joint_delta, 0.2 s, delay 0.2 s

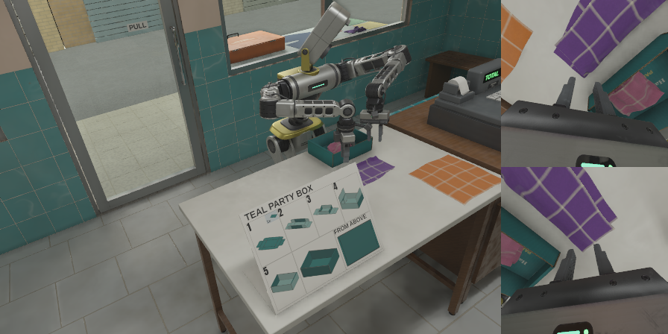R joints 106 36 -103 93 -80 86 -5, 483 -162 941, 4 -2 -100, 87 -49 5, 35. L joints 114 18 -110 95 105 -73 13, 456 31 947, 14 -3 -99, -85 -51 -10, 34. Torso joints 348. Base. Camera 1422 -1055 1732, -76 37 -54, 50 86 -10

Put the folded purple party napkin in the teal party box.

R500465501429518515623504 L515503497502496506661505 B500500500
